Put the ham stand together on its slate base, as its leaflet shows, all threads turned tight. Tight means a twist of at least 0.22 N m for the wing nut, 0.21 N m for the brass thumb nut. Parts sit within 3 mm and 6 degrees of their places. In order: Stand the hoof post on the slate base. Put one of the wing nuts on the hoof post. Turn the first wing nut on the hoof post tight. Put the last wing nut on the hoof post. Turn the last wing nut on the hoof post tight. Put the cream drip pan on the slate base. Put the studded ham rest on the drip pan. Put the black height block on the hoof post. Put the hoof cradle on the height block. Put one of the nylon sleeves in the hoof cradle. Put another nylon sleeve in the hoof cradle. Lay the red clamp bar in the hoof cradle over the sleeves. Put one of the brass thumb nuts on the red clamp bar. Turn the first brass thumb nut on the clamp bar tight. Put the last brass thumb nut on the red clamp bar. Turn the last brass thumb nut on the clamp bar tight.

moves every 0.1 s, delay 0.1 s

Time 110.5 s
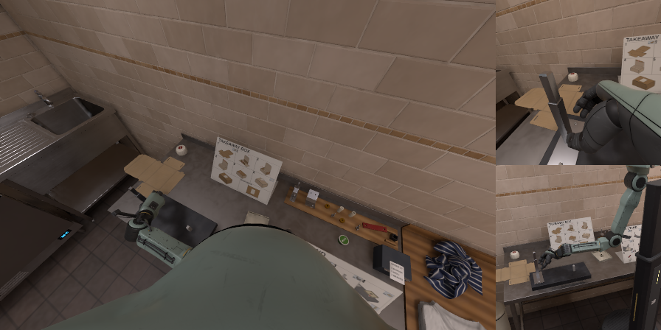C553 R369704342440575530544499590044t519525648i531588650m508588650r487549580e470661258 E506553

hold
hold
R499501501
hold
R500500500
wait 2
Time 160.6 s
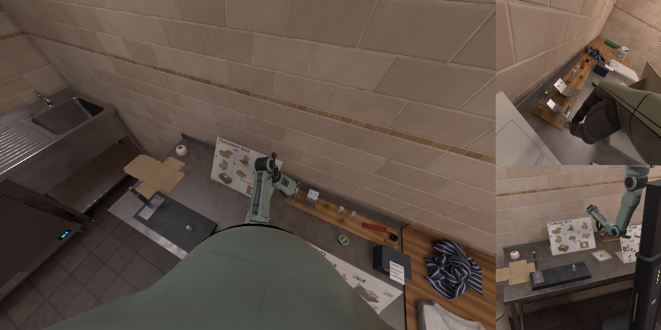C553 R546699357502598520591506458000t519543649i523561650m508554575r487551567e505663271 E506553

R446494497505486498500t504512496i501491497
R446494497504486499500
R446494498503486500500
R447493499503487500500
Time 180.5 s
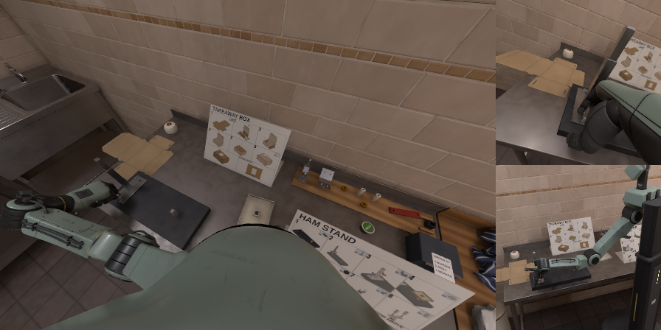C553 R345666330478596517560499580030t519525648i519596651m508552590r487549580e424627267 E506553

R519494507i501493499
R522502501i501492499
R518509493i501493499
R512513488i500497500
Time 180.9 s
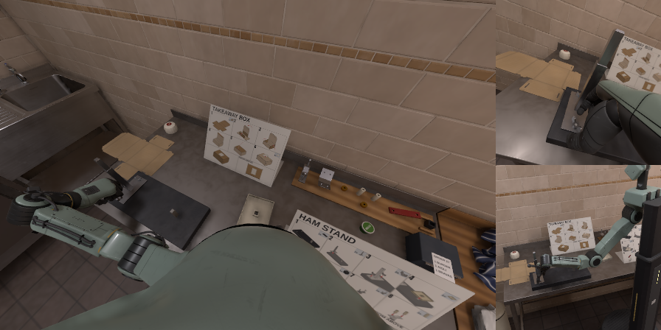C553 R353665331478596517560500580027t519524648i519589650m508552590r487549580e428632268 E506553

R505512486
R500509487i500499500
R498505490
R496503493
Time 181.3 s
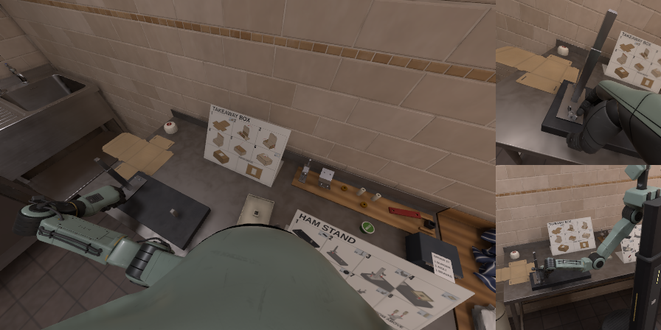C553 R355669326478596517560499580026t519525649i519587650m508552589r487549580e432636264 E506553

R494501497
R493499499
R492499500
R491499500
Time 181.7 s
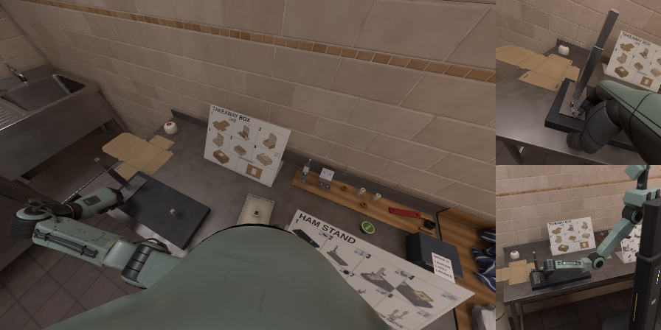C553 R352670324479596517560499580027t519525649i519590650m508552589r487549580e430635264 E506553

R490499500i501496500
R489499500i501494500
R487499501i501491500
R487500502i502488500
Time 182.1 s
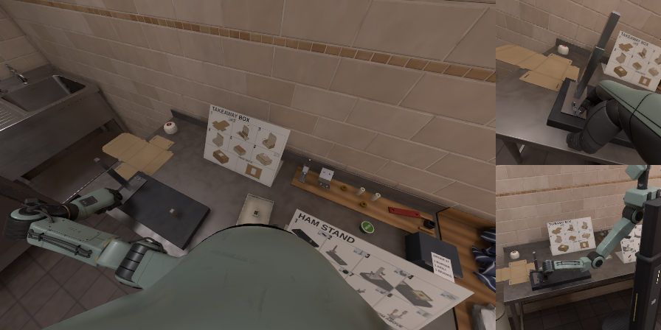C553 R350670324480596517562499579030t519525648i518596650m508552589r487549580e427633264 E506553

Ri502485499
Ri503483499
Ri503481498
Ri503479498
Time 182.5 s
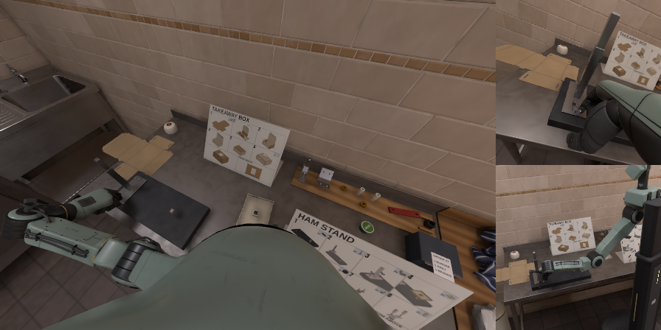C553 R349669324480596518563499578031t519524648i518597651m508552589r487549580e425631264 E506553

R489500503i504478497
R487500502i504477497
R486500502i504476496
Ri504475496
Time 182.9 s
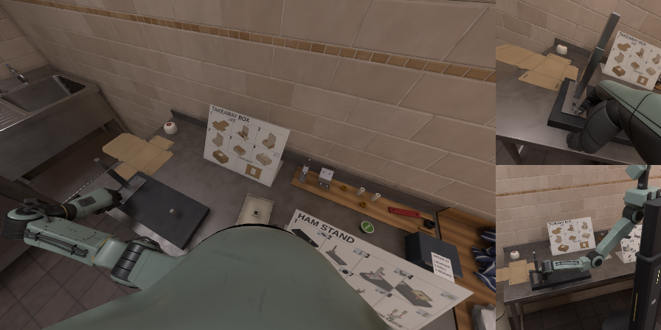C553 R349669324481596518563499577030t519524648i518595650m508552589r487549580e425631264 E506553

Ri505473496
Ri505472495
Ri505471495
Ri505470494
Ri505469494
R487500501i506468493
Ri506467493
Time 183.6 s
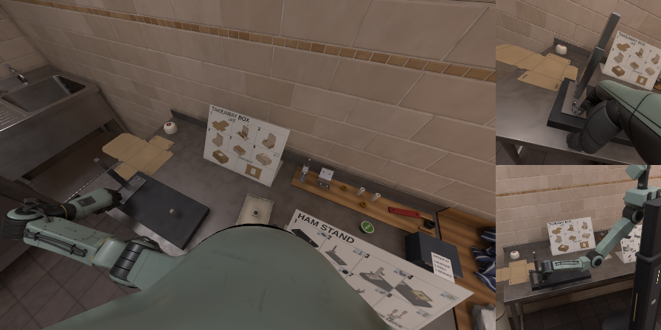C553 R349669324481597518564498577029t519524648i518594650m508552589r487549580e424630264 E506553

R487500500i506466492
Ri506465492
Ri506464491
hold
R487500499i506463490
R488500498i507463490
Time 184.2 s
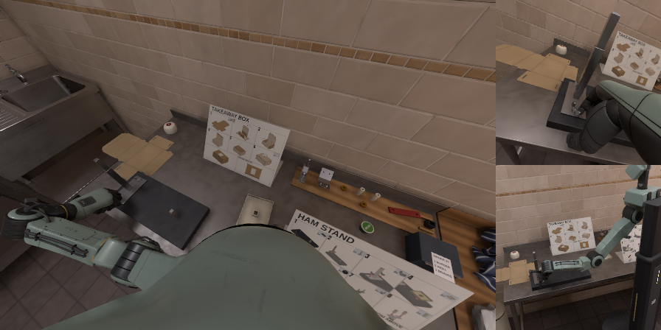C553 R349669324481597518564498577028t519524648i518592650m508552589r487549580e425631264 E506553

R489500497
Ri506465489
hold
Ri506467490
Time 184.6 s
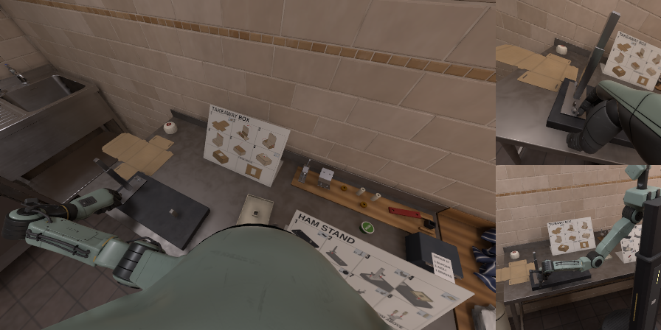C553 R350670324480596518563498578026t519524649i519587650m508552589r487549580e426632264 E506553

hold
R488499497
R491499498
R495499499i506469491
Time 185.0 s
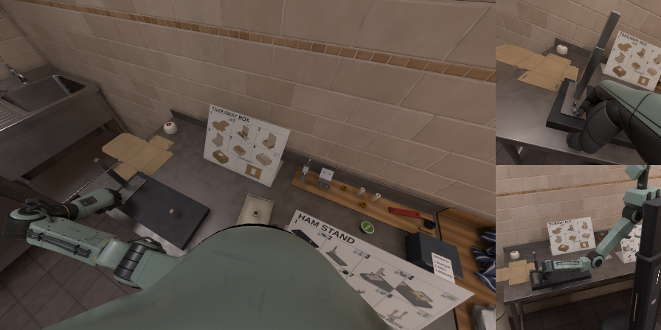C553 R350670324480596518563499578025t519525649i519586649m508552589r487549580e426632264 E506553

R499500499
R500498498
R498490498i503477492
R496482498i502483494
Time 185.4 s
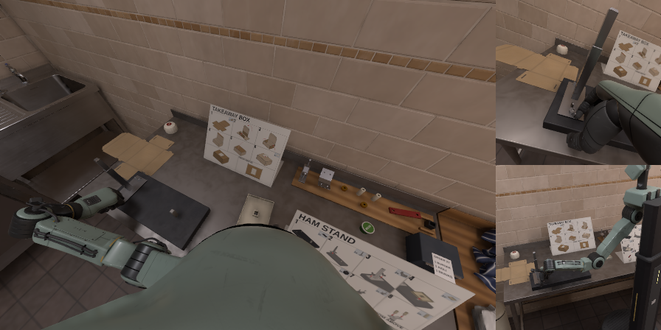C553 R353670324479596517561499579019t519525649i522575648m508552589r487549580e429635264 E506553

R502479500500499500500i501490496
R517486502500502498500i497519506
R522491504i496526507
R518495503500501499500i496523506
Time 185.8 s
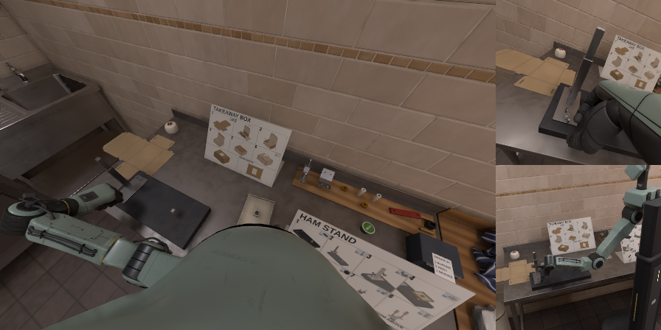C553 R358662325480596518562499578017t519525649i522570646m508552590r487549580e431635264 E506553

R510498501
hold
R499501499
R499500499i500501500
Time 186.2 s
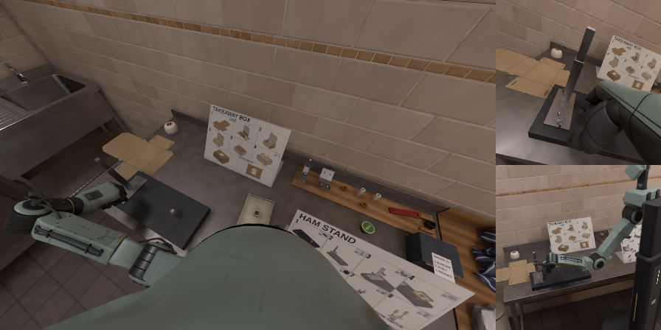C553 R361662325481597518562498578026t519524648i520587650m508552590r487549580e433638264 E506553

hold
Rt500496501i501506501m499500505
Rt500485502i501517502m498506526
Rt501475502i504528501m498533551
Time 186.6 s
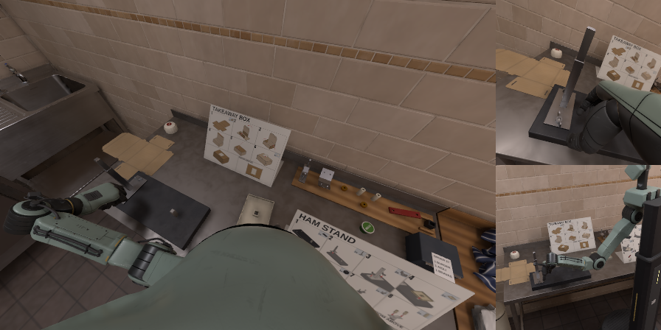C553 R361661325481597518562498578030t519522649i520591651m508552593r487549580e433638264 E506553

Rt501472499i508530498m500561552
Rt501477497i506517498m502564533
Rt500486497i507510498m501537510
Rm501520500
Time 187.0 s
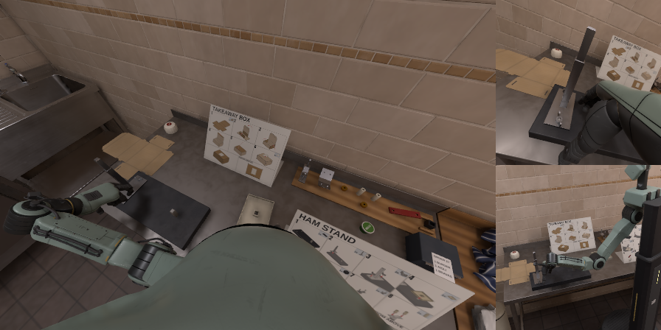C553 R361661325481597518562498578108t520491649i527623650m508614650r487549580e433638264 E506553

hold
Rt500503501i501499500m500498499
R504497498501497500500t500507501i500495500m500490500
R508494495502493499500t500510501i500493500m500488500
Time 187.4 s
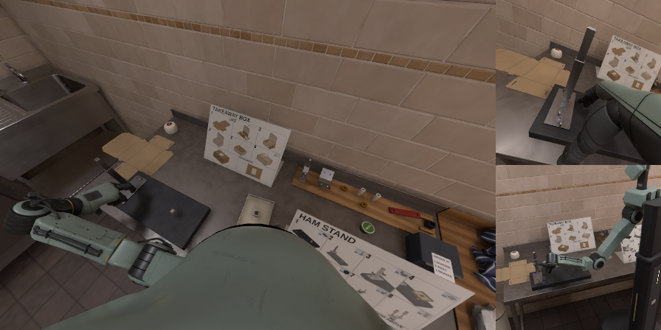C553 R361661325481597518562498579113t520488648i531621651m508621650r487549580e433638264 E506553

R512491492503489499500t500511500i500493499m500489500
R516489491503486498500t500510500m500490500
R519488490504484498500t500510500i500495499m500489500
R520487490504483498500t500511500i500493499m500489500
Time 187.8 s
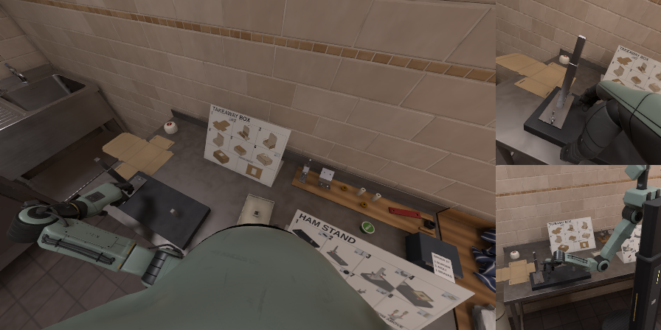C553 R367657321479596518546493588088t520502649i531612650m508607650r487549580e440644261 E506553

R520487489504483497500t500511500i500490500m500495500
R520487489505483497500t500509500i500489500m500495500
R520486489505484497500t500503500i500494500
R520486488504484497500t500503500i500495500
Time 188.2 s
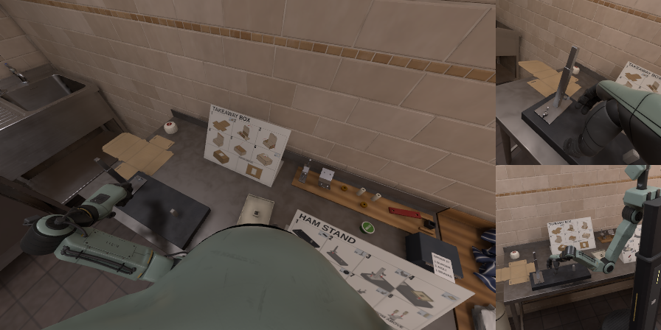C553 R376651316478596519521485597066t520514649i530600650m508598650r487549580e451652257 E506553

R520486488504483496500i500499500
R520487489505483495500t500511499i500495500m500495499r500500498
R519487489505483496500t500501500i500498500m500499500r500499500
R519487488504484496500t500506500i500496500m500497500r500500499
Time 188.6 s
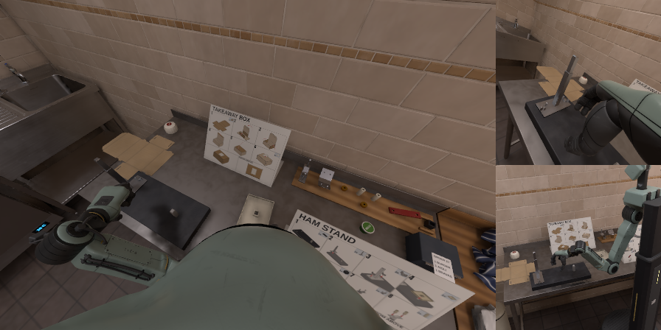C553 R384645311479596521494478597056t520520648i530596650m508595649r487549579e460657254 E506553

R520487488504484495500t499495500i500501500m500502501r500500501
R519487489505484495500
R518488489504485495500
R516489490503487496500
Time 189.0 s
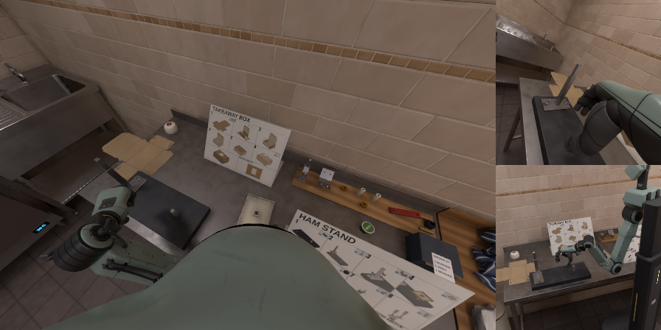C553 R393639306480595523469472591059t519517648i530596650m508596650r487549579e468661252 E506553

R512492493503490497500
R508495495502493498500
R504497497
R501499499
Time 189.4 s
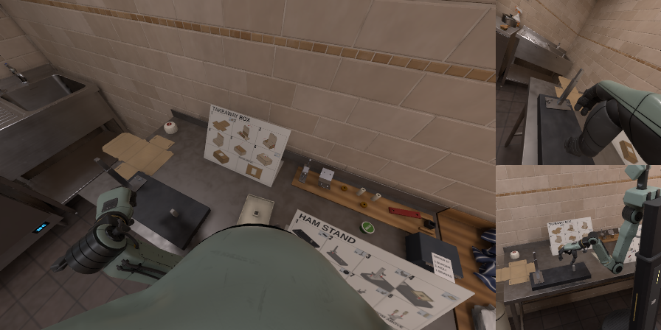C553 R398635303481595524456470584061t519516648i530596650m508596650r487549580e471662252 E506553

hold
hold
hold
B495500502
B487500505
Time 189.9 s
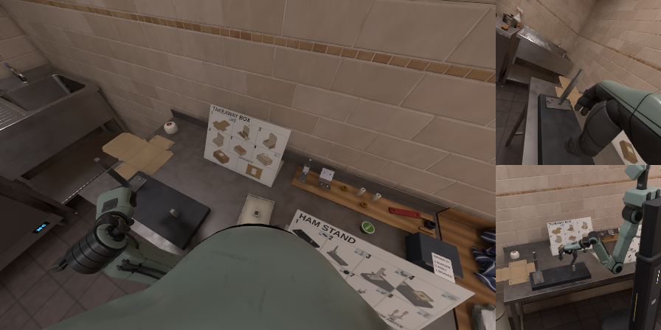C553 R398635303481595523456470585061t519516648i530596650m508596650r487549580e471662252 E506553

B479500510
B471500515
B463499520
B456499522
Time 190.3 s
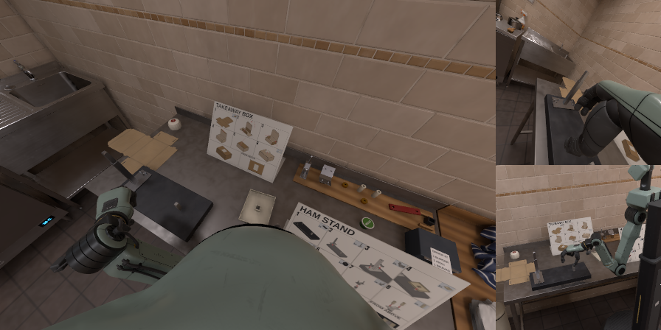C553 R398635303481595523456471585061t519516648i530596650m508596650r487549580e471662252 E506553

B450499522
B445499524
B442498526
B440498527
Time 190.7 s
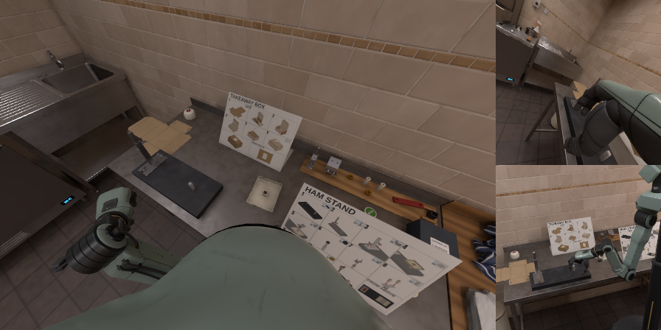C553 R398635303481595523456471585061t519516648i530596650m508596650r487549580e471662252 E506553

B439498526
R500500500 B440498525
B443498524
B445498523
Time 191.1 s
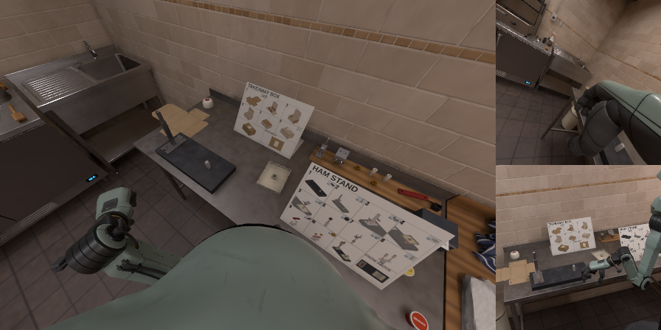C553 R398635303481595523456470585061t519516648i530596650m508596650r487549580e471662252 E506553

B449499521
B455499517
R501500501 B463499516
B470499513
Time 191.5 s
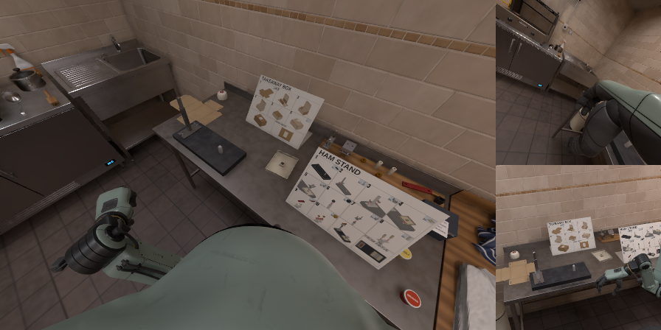C553 R398635303481595524456470585061t519516648i530596650m508596650r487549580e471662253 E506553

B478499508
B486500504
B495500501
B504500495
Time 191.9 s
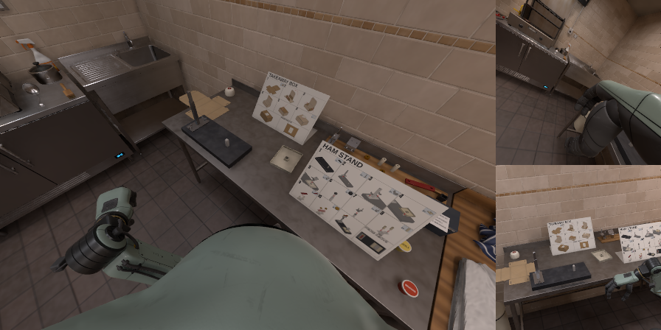C553 R398635303481595524456470585061t519516648i530596650m508596650r487549580e471662253 E506553

B512499487
B519499478
R501500502 B526499470
R501500502 B533499462
